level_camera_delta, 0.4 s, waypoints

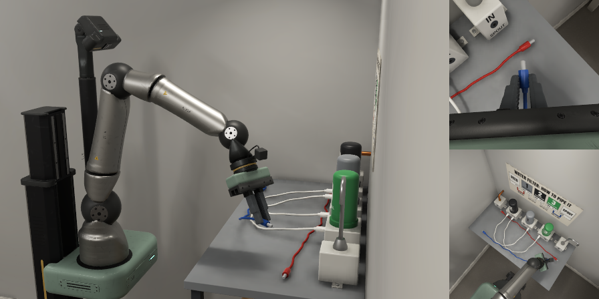R 92 476 1178, 31 86 -40, -79 0 -62, 14. Base. Camera 593, 0 25 97, 100 0 0

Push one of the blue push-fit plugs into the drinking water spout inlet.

R544531463499449500487
